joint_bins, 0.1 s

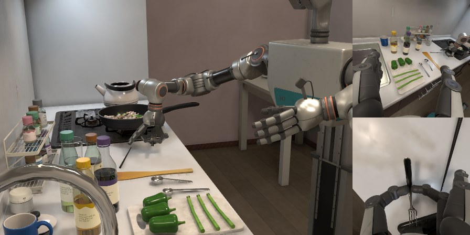R joints 34 62 -31 97 -116 93 -133, 523 -437 47, 12 -1 -99, 88 -45 11, 2, tips 0 -13 128, 23 93 137, 0 7 129, -23 93 137. L joints 9 64 4 121 -80 45 -108, 521 267 320, 64 -71 -29, -71 -69 11, 126, tips 0 76 145, 23 -74 147, 0 -74 147, -23 -74 147. Torso joints 806. Base. Camera 1205 1059 621, -45 -85 -27, -88 48 -2

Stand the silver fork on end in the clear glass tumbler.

131 128 131 129 125 123 135 0 128 128 128 128 129 127 128 128 128 128 129 127 128 128 128 128 128 128 128 255 128 128 128 128 128 128 128 128 128 128 128 128 128 128 128 128
